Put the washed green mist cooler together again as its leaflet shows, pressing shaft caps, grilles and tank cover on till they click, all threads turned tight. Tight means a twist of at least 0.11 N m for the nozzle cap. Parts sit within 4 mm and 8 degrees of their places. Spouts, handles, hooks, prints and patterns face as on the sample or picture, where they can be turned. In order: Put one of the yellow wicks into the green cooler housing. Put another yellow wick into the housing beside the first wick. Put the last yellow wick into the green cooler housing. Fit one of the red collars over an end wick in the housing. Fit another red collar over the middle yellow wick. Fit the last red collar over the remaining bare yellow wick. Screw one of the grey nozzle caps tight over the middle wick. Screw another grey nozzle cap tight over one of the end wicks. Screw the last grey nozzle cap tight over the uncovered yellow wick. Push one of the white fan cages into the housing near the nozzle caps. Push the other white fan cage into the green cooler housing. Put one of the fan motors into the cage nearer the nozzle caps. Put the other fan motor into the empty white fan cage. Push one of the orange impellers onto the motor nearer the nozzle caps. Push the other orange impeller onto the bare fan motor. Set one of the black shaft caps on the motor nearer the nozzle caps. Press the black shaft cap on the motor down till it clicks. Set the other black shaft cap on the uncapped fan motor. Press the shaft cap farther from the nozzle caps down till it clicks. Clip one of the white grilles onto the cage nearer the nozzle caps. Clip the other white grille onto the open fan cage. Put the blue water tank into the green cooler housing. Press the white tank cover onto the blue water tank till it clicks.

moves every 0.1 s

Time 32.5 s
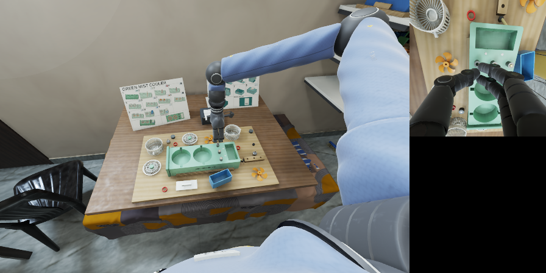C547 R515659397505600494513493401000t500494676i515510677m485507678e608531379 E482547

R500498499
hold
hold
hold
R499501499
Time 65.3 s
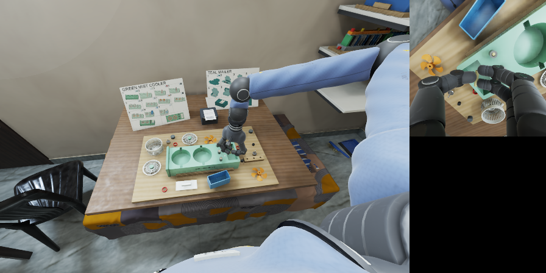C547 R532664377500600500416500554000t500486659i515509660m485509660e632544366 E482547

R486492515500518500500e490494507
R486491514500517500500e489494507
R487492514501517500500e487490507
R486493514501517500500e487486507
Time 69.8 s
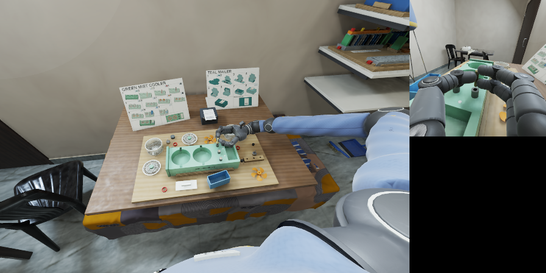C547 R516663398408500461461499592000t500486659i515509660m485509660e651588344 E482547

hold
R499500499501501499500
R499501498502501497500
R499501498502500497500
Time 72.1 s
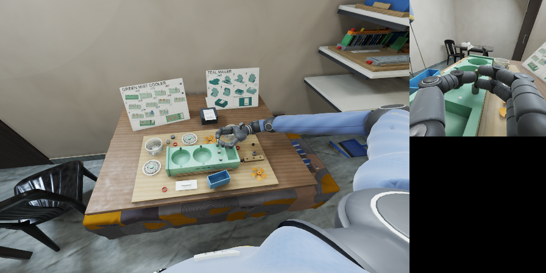C546 R516665397408505462462498592000t500486659i515509660m485509660e651586345 E482547

R500498499
Ri500499500
hold
R500500498t500502499
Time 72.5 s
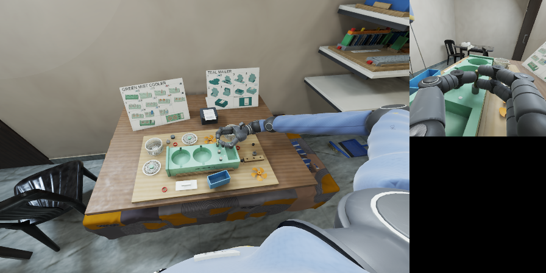C547 R516665397408505462462498592000t500486659i515509661m485509660e651586345 E482547

hold
R499501499
R499500499
hold
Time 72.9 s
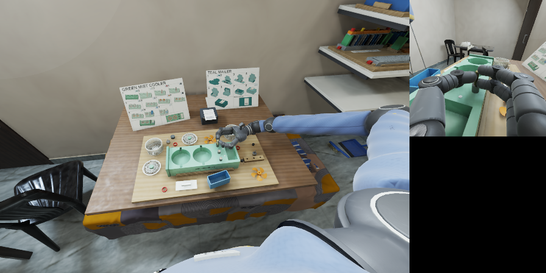C547 R516666397408505462462498592000t500486659i515509661m485509660e651586345 E482547

Rt500502499
hold
hold
Rt500501500m500498499
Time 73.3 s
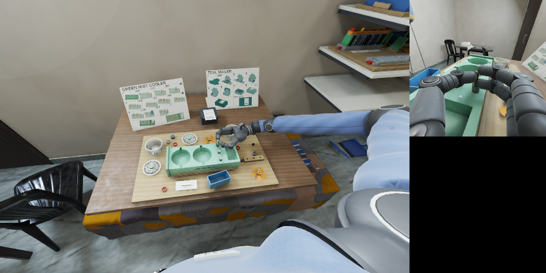C547 R516666397408505462462498592000t500486659i515508661m485509660e651586345 E482547

Rt500499500i500501500m500499500
Rt500498500i500502500m500502500
Rt500497500i500503500m500503500
Rt500494500i500508500m500508500
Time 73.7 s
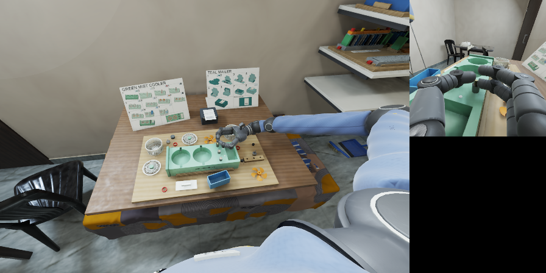C547 R516666397408505462462498592003t500485659i515510661m485510660e651586345 E482547

Rt500494500i500510500m500509500
hold
hold
hold
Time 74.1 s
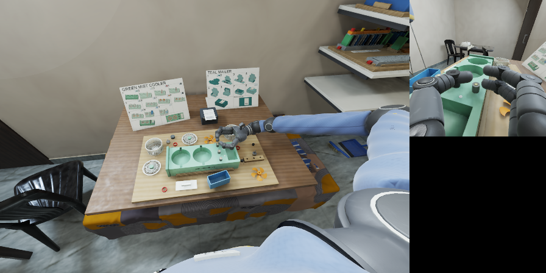C547 R516666397408505462462498592018t500479659i515519661m485519660e651586345 E482547

hold
hold
hold
hold
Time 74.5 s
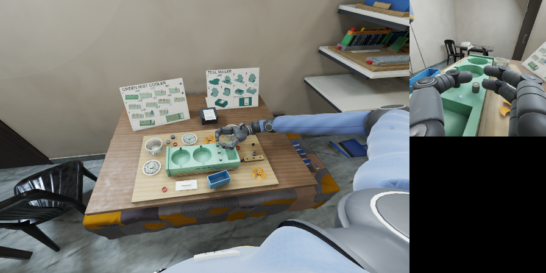C547 R516666397408505462462498592018t500479659i515520661m485519660e651586345 E482547

hold
hold
hold
R499493499t500499500i500501500m500502500
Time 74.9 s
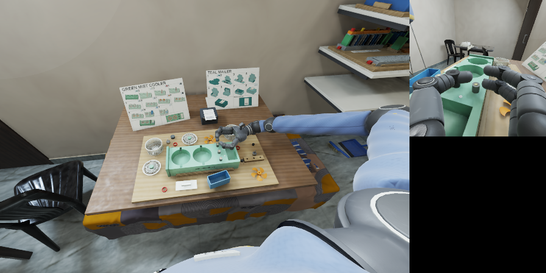C547 R516666397408505462462498592018t500479659i515520661m485519660e651586345 E482547

R498488498t500493500i500507500m500507500
R495484494501499499500
R489482490502498497500t500495500
R480486484505497494500
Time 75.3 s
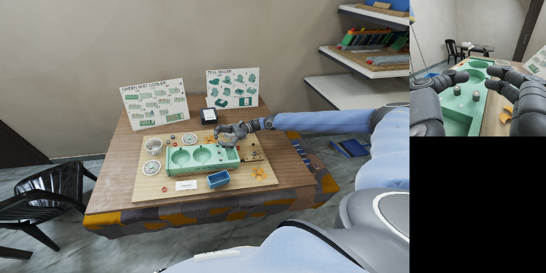C547 R514660395408508461461498592031t500472659i515526661m485526661e652582344 E482547

R474494478508496492500e493478514
R473498476510494490500e489476518
R473497478512493488500
R474498478512493487500
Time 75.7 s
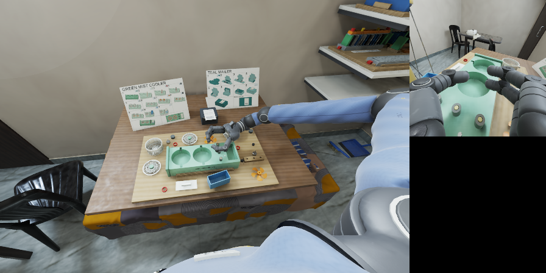C547 R503659386414526457453491588032t500472659i515527661m485526661e649573350 E482547

R475498477512493487500
R475498478512493487500
R474497478512493487500
R473497478512492487500e475479523
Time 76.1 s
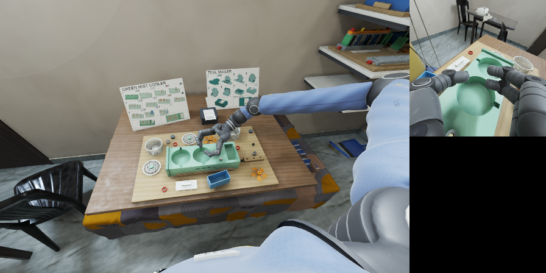C547 R493660377425548455443485581032t500472659i515527661m485526661e643565358 E482547

R474498478512493487500e473479524
R474498478512493487500e471482523
R474498477512493488500e468483524
R474498477512493488500e463480525
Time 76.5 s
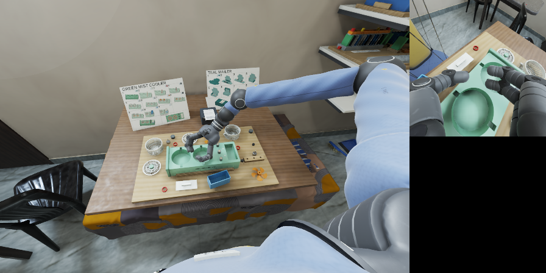C547 R482660368440568459432483571032t500472659i515527661m485526661e631557368 E482547

R473498477512493487500
R473498477512493487500
R473498477512493488500
R473498477512493488500
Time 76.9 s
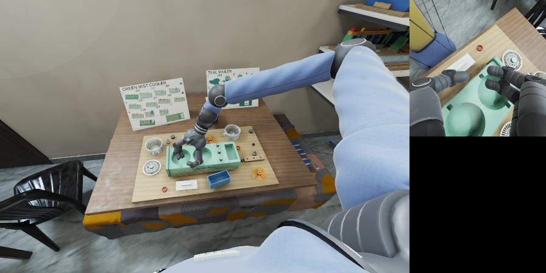C547 R472661358458584467422485561032t500472659i515527661m485526661e610548379 E482547

R474499476512493487500e434477524
R473499477512493487500e428475522
R474500476512494488500e428488517
R475502478512494488500e431503514
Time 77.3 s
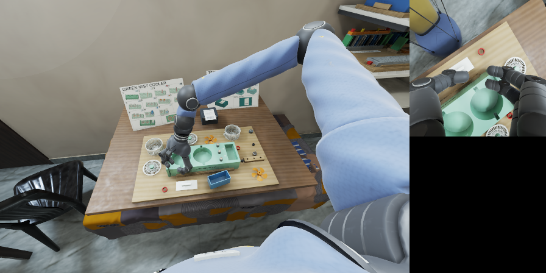C547 R462661349477595480414490551032t500472659i515527661m485526661e580540388 E482547

R476504478511494488500e427509510
R477509479510494489500e423502505
R478515480510494489500
R481522483509495491500
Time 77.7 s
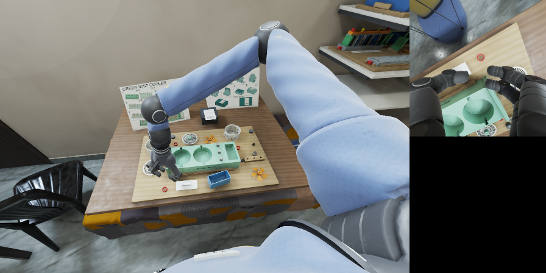C547 R454665342492599492410496543032t500472659i515527661m485526661e548541391 E482547

R485529486507497494500
R492531491504498496500
R497528495
R499521498e495515501
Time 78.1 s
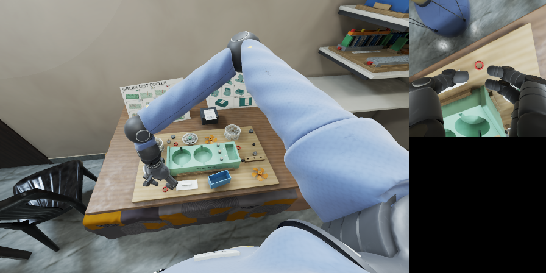C546 R449678338501600500408501538032t500472659i515527661m485526661e532549390 E482547

R499514499
R499506498
hold
hold
